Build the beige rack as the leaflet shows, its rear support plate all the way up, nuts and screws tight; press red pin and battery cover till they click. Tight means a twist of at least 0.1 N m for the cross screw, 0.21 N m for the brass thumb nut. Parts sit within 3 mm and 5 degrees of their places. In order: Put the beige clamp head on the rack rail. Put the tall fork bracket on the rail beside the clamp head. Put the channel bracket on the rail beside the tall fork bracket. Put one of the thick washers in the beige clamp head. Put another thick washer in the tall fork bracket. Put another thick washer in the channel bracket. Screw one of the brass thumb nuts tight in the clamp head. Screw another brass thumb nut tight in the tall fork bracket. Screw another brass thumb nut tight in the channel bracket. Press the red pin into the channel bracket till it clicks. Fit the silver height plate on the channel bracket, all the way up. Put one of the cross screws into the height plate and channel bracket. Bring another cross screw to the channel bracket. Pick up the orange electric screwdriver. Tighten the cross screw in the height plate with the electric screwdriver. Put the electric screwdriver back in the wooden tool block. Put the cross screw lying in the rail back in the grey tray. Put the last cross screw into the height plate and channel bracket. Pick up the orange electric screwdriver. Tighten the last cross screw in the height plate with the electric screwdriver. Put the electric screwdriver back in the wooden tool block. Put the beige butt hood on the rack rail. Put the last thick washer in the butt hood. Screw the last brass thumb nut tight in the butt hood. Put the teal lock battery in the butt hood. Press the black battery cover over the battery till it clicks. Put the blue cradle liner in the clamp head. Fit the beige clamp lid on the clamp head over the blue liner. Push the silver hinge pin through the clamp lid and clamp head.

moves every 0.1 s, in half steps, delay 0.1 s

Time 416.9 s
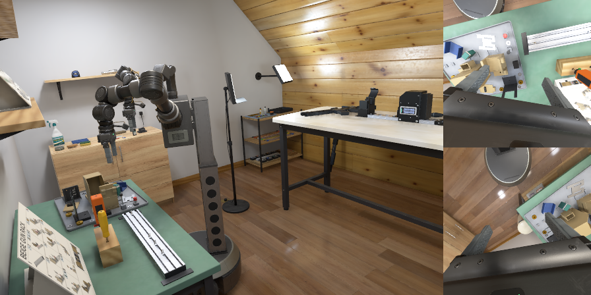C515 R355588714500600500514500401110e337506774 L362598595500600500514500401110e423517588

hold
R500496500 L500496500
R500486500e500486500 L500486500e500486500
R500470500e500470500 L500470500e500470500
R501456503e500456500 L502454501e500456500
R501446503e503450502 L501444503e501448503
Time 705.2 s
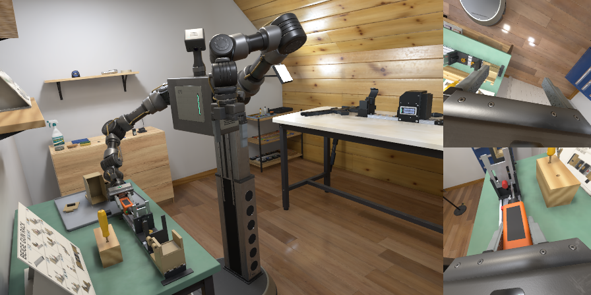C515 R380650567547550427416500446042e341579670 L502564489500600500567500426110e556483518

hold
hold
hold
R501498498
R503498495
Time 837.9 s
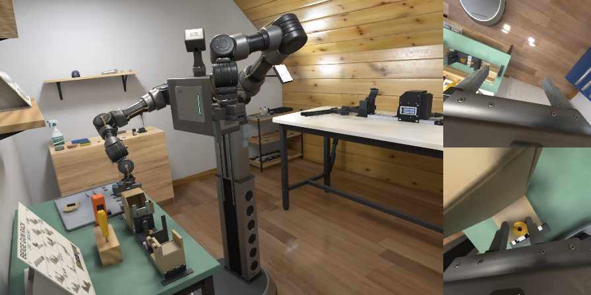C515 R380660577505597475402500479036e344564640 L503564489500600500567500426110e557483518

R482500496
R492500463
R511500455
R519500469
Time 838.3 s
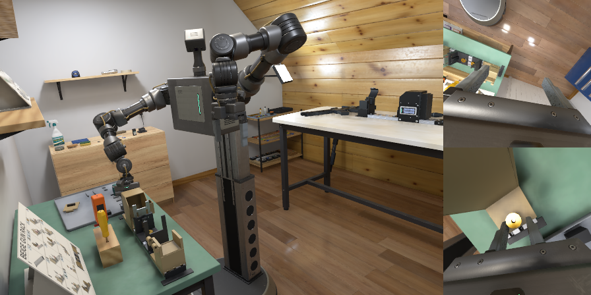C515 R378660579506597475402501478037e343564642 L503564490500600500567500426110e557483518

R517500503
R505500538
R489498545
R480498530
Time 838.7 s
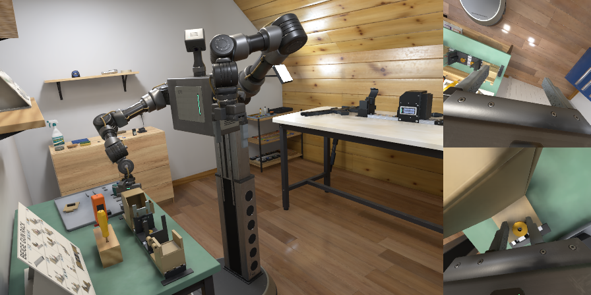C515 R380660577505597475402500479036e344565640 L503564489500600500567500426110e557483518

R482500496
R494500464
R511500455
R519500469
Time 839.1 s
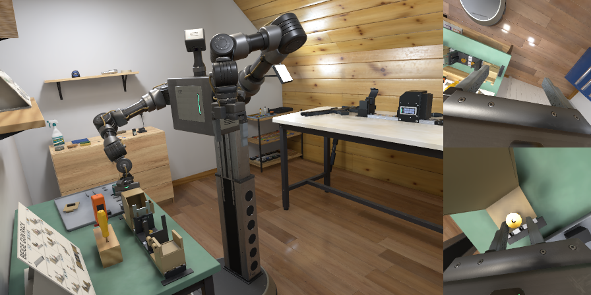C515 R378660579506597475402501478037e343564642 L503563490500600500567500426110e557483518

R517500503
R507500539
R495498546
R498500534
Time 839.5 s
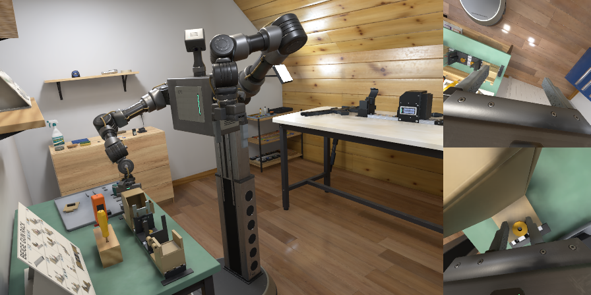C515 R380660577505597475402500479036e344565640 L503564489500600500567500426110e557483518

hold
hold
hold
R490500497e499492497
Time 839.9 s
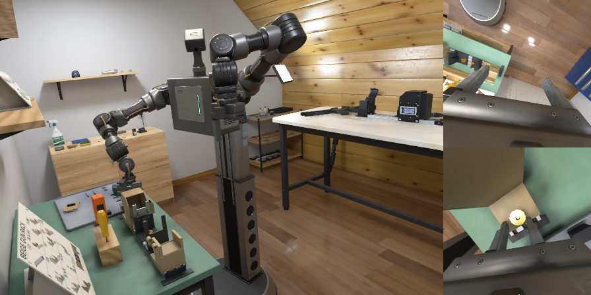C515 R380660582505597475402500479036e342565643 L503564489500600500567500426110e557483518

R482500491
R486500473
R503500457
R514498462
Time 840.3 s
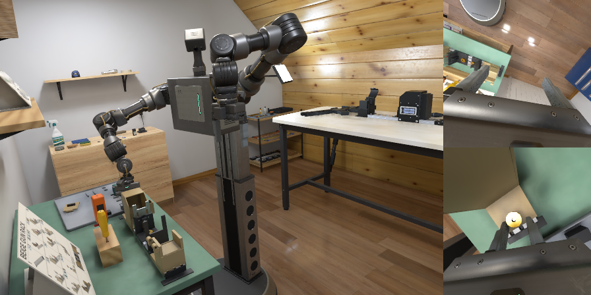C515 R378660581506597475402500478036e342564642 L503564489500600500567500426110e557483518

R519498484
R513500522
R499500544
R482500541
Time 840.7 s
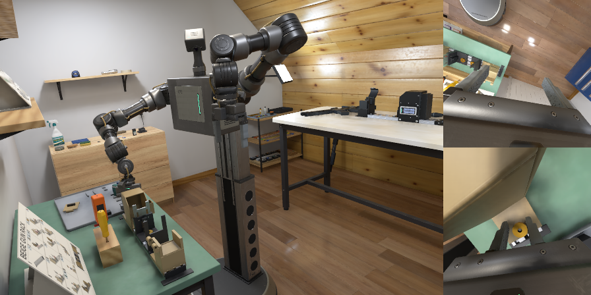C515 R381660576506597475402500478036e344564639 L503564489500600500567500426110e557483518

R476500516
R485500479
R502500454
R516500458
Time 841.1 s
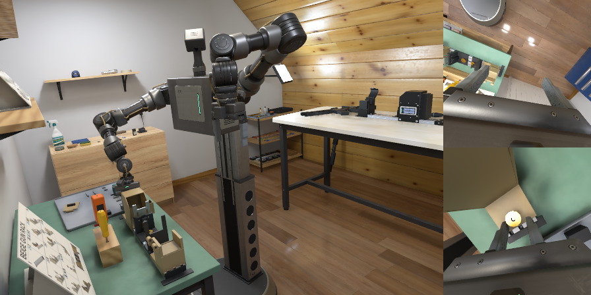C515 R378660581506597475402501478036e342564643 L503563490500600500567500426110e557483518

R520500482
R514500520
R498498546
R482498541
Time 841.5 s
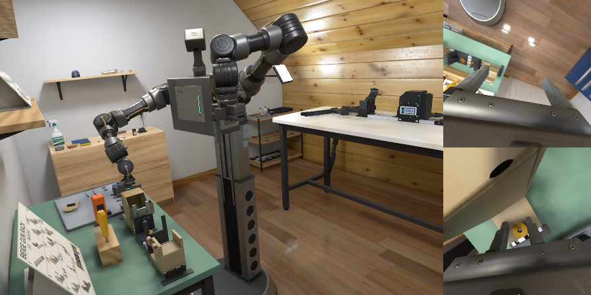C515 R381660576506597475402500478036e344565639 L503564489500600500567500426110e557483518

R476500516
R487500476
R502500454
R516500458
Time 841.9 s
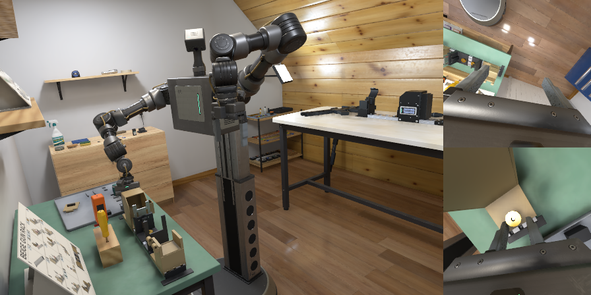C515 R378660581506597475402500478036e342564643 L503563490500600500567500426110e557483518

R522500483
R513500522
R498498546
R482500541
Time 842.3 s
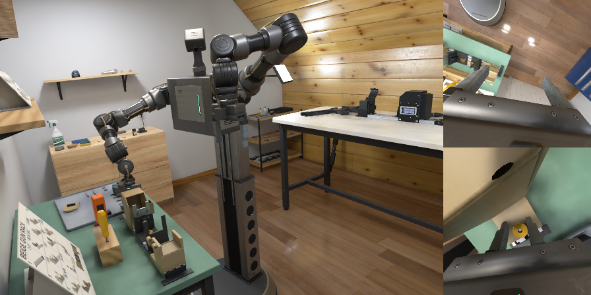C515 R381660576506597475402500478036e344565639 L503564489500600500567500426110e557483518

R477500514
R486500477e503488483
R502500454e516494463
R516498458
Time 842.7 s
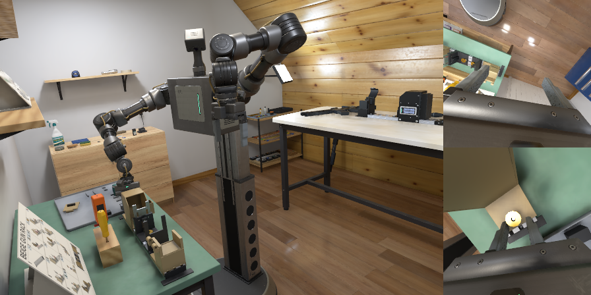C515 R378660581506597475402501478036e342564643 L503563490500600500567500426110e557483518

R522498483
R514502523
R496500545
R482500541
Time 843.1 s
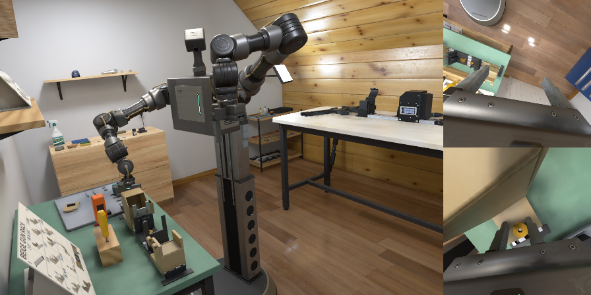C515 R381660576506597475402500478036e344564639 L503564489500600500567500426110e557483518

R476500516
R486498477
R502500454
R516500458
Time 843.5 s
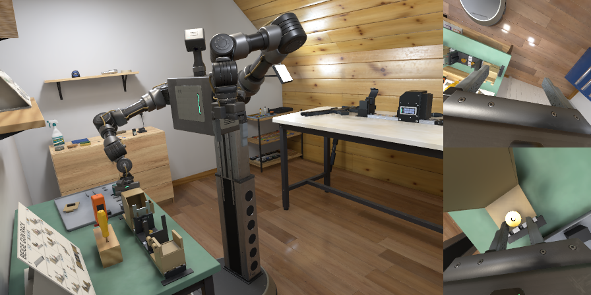C515 R378660581506597475402500478036e342564643 L503563490500600500567500426110e557483518

R521500485
R513500522
R498498546
R482500541
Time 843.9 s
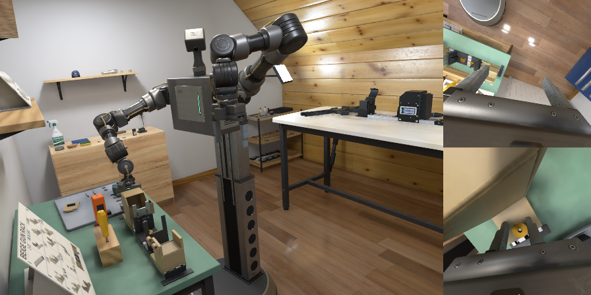C515 R381660576506597475402500478036e344564639 L503564489500600500567500426110e557483518

R477500514
R486500477
R502500454
R516500458
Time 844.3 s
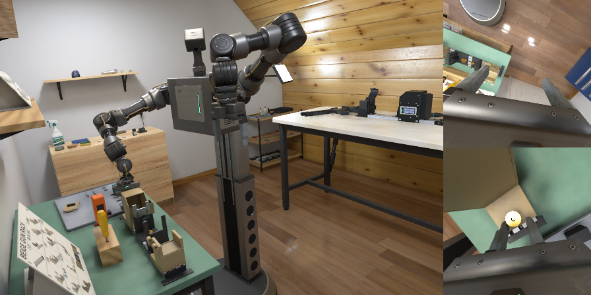C515 R378660581506597475402501478036e342564643 L503563490500600500567500426110e557483518

R522500483
R514500523
R498500546
R482500541
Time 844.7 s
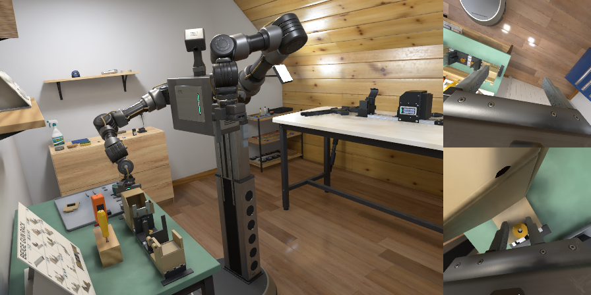C515 R381660576506597475402500478036e344565639 L503564489500600500567500426110e557483518

R476500516
R486498477
R501500456500498500500
R506500464499488502500
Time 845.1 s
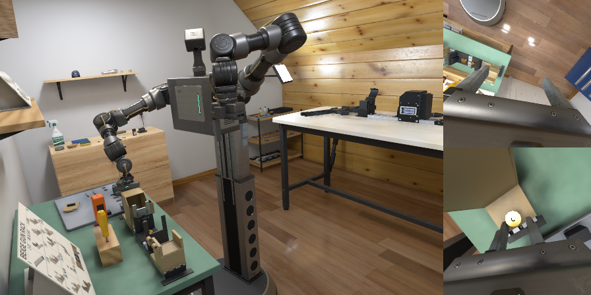C515 R378660581506597475402501478036e342564643 L503563490500600500567500426110e557483518

R503500488500474500500e502486485
R502500508500464500500
R501500517500464500500
R501500514499476502500
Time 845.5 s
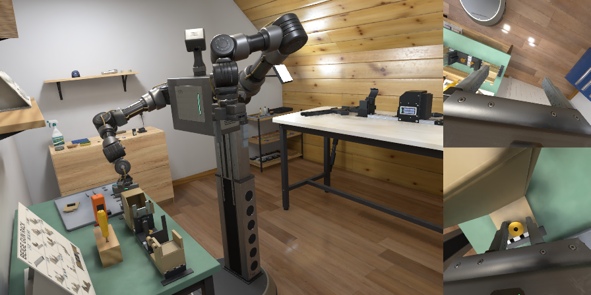C515 R379660576510597476407501464036e344563639 L503564489500600500567500426110e557483518

hold
R502498501500498500500
hold
R500500500
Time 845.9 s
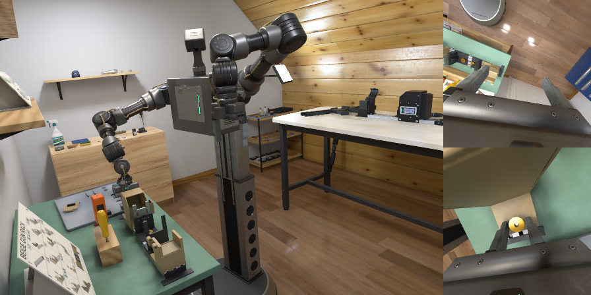C515 R379660578512597477411500455035e343562640 L503564489500600500567500426110e557483518

R500500500500500500465
hold
hold
hold
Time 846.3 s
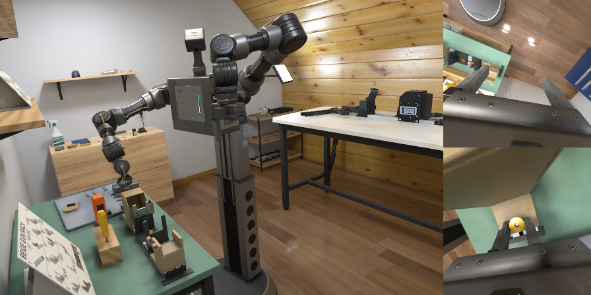C515 R379660578512597477411500455029e343562640 L503564489500600500567500426110e557483518

R500500500500508500500
R500500500500524500500
R500500500500538500500
R499500502500544500500
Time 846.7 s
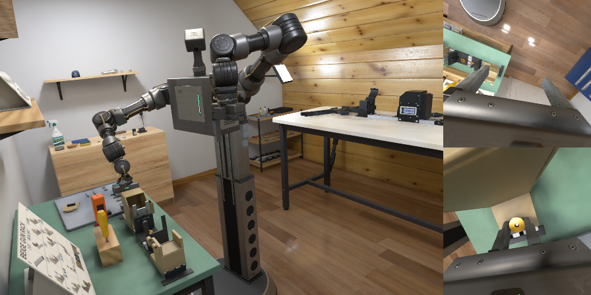C515 R379660578510597477408500460029e343562640 L503564489500600500567500426110e557483518

R499500502500534500500
R500500500500518500500
R500500500
hold
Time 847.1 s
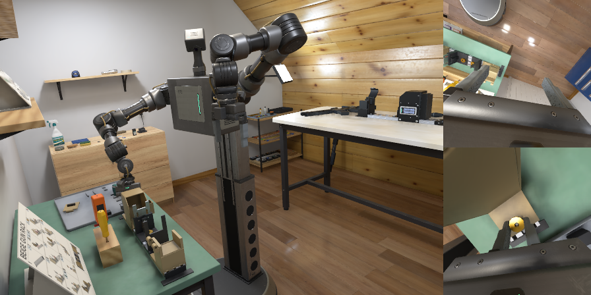C515 R379660578505597475402500481027e343564641 L503564489500600500567500426110e557483518

hold
R500500500500514500500
R500500500500526500500
R500500500500534500500
R500500500500532500500
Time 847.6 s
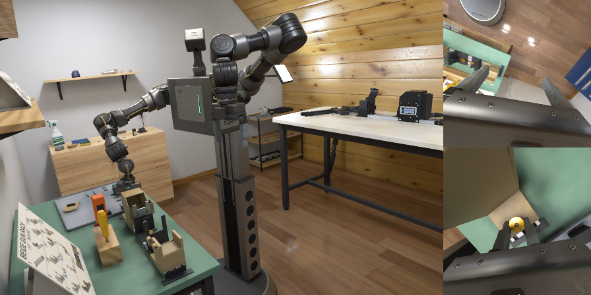C515 R379660578503597474401500488027e344565640 L503564489500600500567500426110e557483518

R500500500500522500500
R500500500500512500500
hold
hold
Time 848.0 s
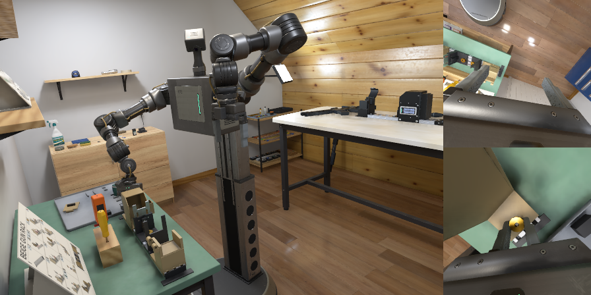C515 R379660578499597474400500502027e344566640 L503564489500600500567500426110e557483518

R500500500500502500522
hold
hold
R500500500500502500500
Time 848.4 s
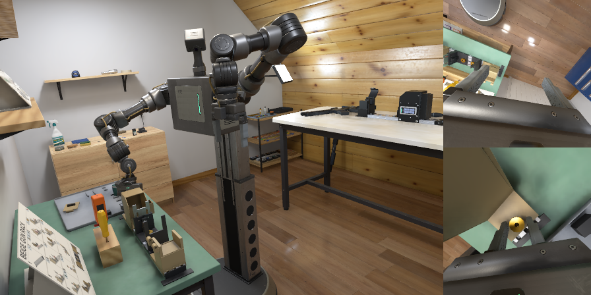C515 R379660578499597474400500503045e344566640 L503564489500600500567500426110e557483518

R500496500
R500482500
R498464503
R492446514501502498500
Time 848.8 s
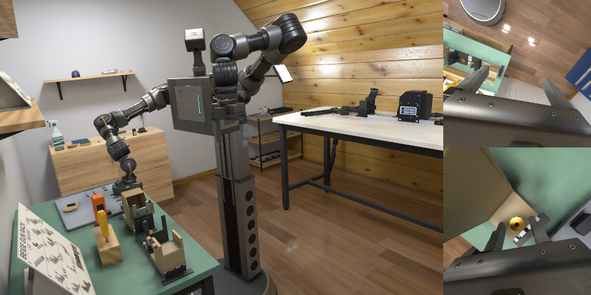C515 R379658578499597474400500504049e344566640 L503564489500600500567500426110e557483518

R483434527504506498500
R471426548505508499500
R463424564507510497500
R453438581509514496500e462440566
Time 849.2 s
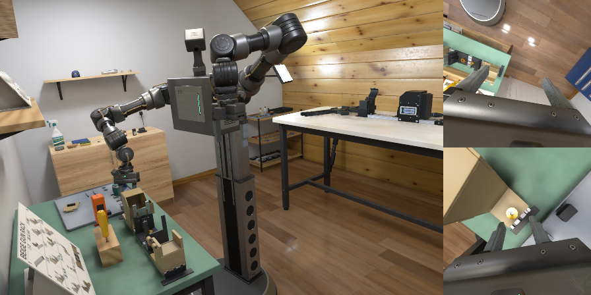C515 R375645584499597476400501507049e340557643 L503564489500600500567500426110e557483518

R447458592509516496500
R440480602512518496500
R440494602512518496500
R438504603512518496500
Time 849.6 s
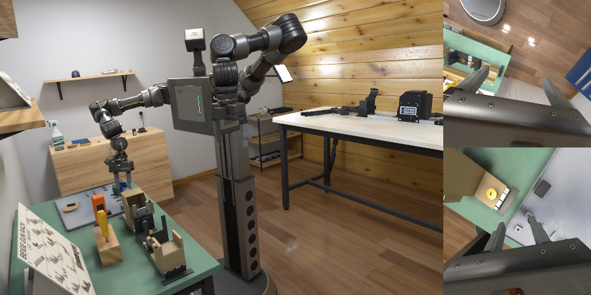C515 R365637602499598482402503518049e333548658 L503564489500600500567500426110e557483518

R438510605511518497500
R439512604511518497500
R439516604513518498500e497490590
R440518602513518498500e502492585
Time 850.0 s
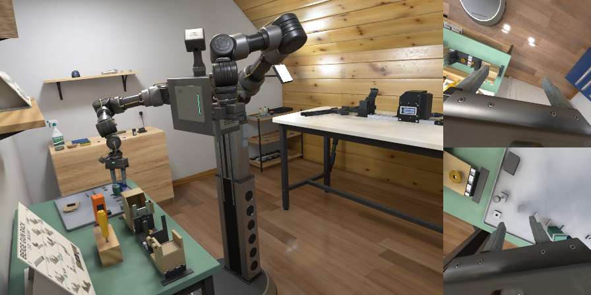C515 R354639622500599489405503530049e331547678 L503564489500600500567500426110e557483518

R441518600510518499500e506492586
R444518597510516499500
R446516589510514499500
R458512573510512499500
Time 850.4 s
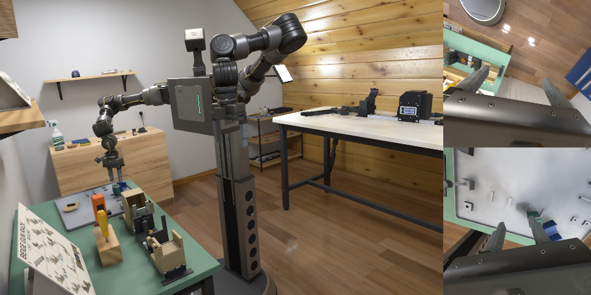C515 R342643641500600496409501541049e332546694 L503564489500600500567500426110e557483518

R470508554507510500500
R482504529
hold
hold
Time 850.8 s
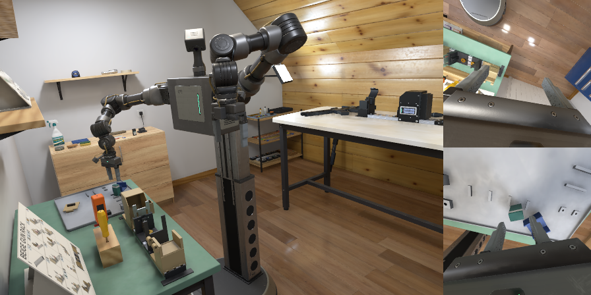C515 R337644650500600500411500546049e333545702 L503564489500600500567500426110e557483518

hold
hold
R501514498499502502500
R502528497499504502500
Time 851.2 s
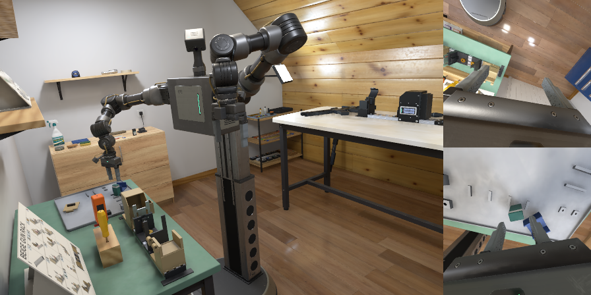C515 R337644650500600500411500546049e333545703 L503564489500600500567500426110e557483518

R501540498
R499540497
R500536500
R501528498
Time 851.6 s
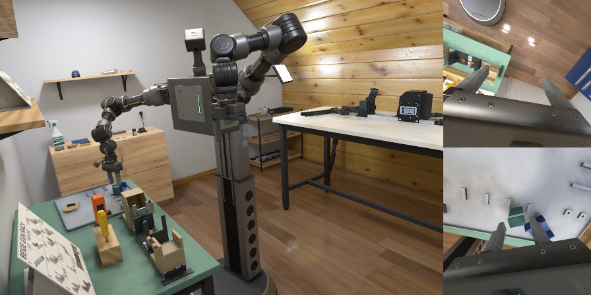C515 R337651649500600500412500547049e333549701 L503564489500600500567500426110e557483518

R502516501
R500506500
hold
hold
R500500500498500499474
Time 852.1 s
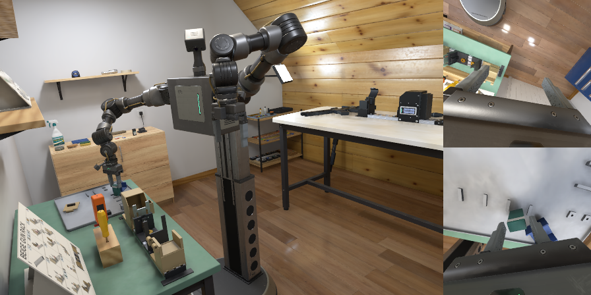C515 R337654649499600500412500547049e334551700 L503564489500600500567500426110e557483518

hold
hold
hold
hold
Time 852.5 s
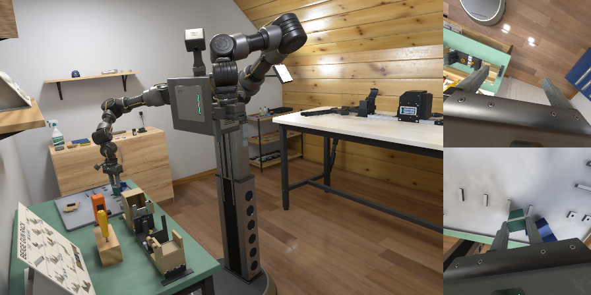C515 R337654649500600499412500547033e334551701 L503564489500600500567500426110e557483518

hold
R500490500
R500472500
R507448497500496500500
R520428494500488500500e495458504
R545424483502472501500
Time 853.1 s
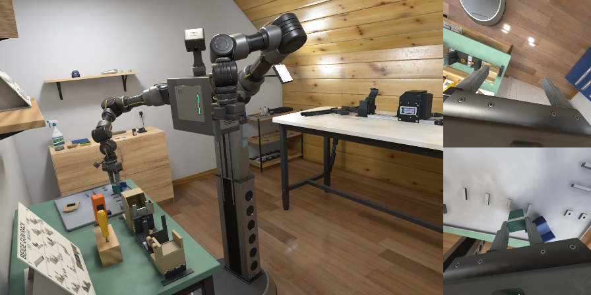C515 R337650649500600499412500547033e334549702 L503564489500600500567500426110e557483518

R574436470502452501500
R595456459503436499500
R602468452501428498500
R603474446501424498500e486476388
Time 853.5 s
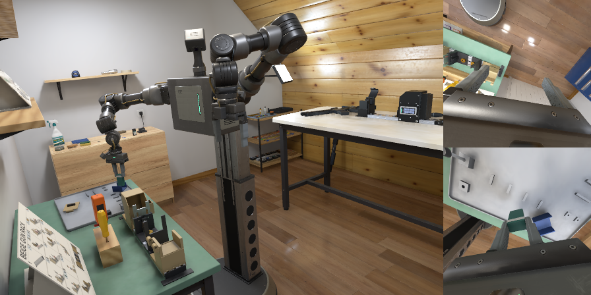C515 R349637645499600500402499521033e332543696 L503564489500600500567500426110e557483518

R598476443501424498500e492476374
R591476438500424500500e500472365
R589476435501424498500e511470359
R583476429500424500500e522464352
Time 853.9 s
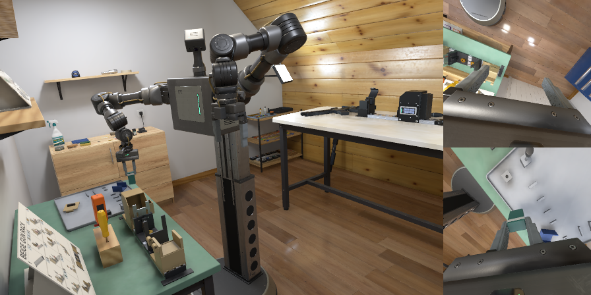C515 R368633634500600500404500471033e330539674 L503564489500600500567500426110e557483518

R577476427500424500500e532474363
R573476423500424500500e537480377
R568476419501424498500e546484385
R561476415500426500500e553466390
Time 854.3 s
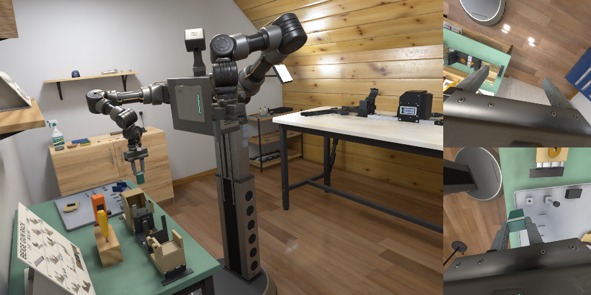C515 R384628620500600500431500428033e336534647 L503564489500600500567500426110e557483518

R558476409498426499500e557452399
R553476406498426499500e560452410
R549476401500424500500e558466420
R541478398500424500500
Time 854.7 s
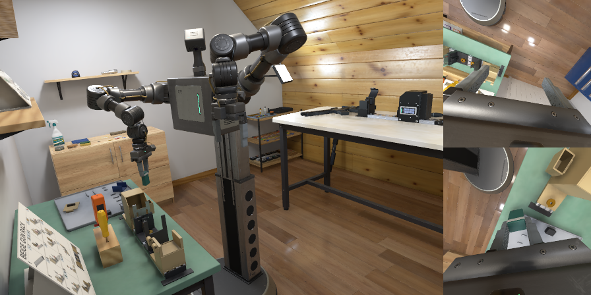C515 R395624603500600500474500403033e347527627 L503564489500600500567500426110e557483518

R537484394500424500500
R528500396498428499500
R524520402498434499500
R518530417498444499500
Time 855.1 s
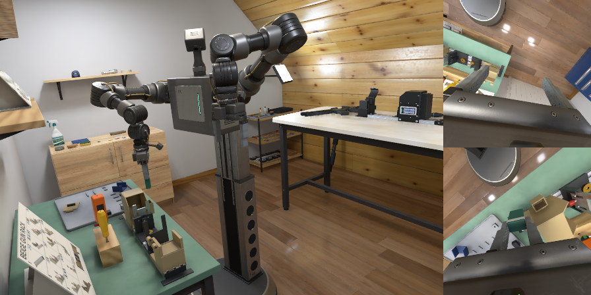C515 R402621582500600500524500403033e358524613 L503564489500600500567500426110e557483518

R511530432498456499500
R505520456497472501500
R503510480
R500502496
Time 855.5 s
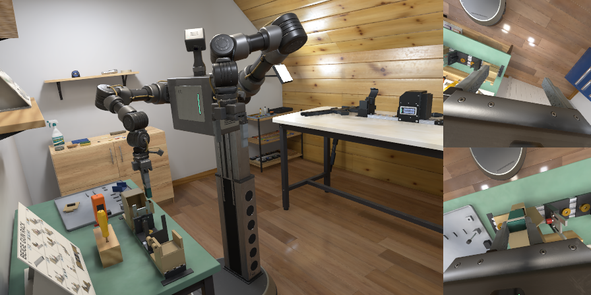C515 R405626569501600500552500415033e366527606 L503564489500600500567500426110e557483518

R499500502500500500500
hold
hold
R494508499499502502500
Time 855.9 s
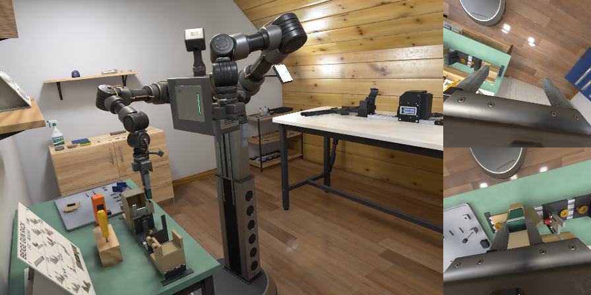C515 R405626568500600500554499416033e366527605 L503564489500600500567500426110e557483518

R490518497
R489524498499502502500
R496520500
R497518501
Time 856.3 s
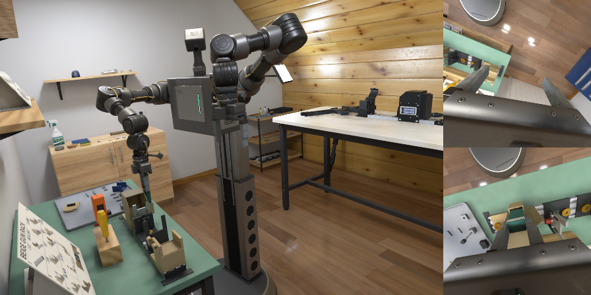C515 R404629567500600499553499415033e366529605 L503564489500600500567500426110e557483518

R500514500
R500510500499500502500
hold
hold
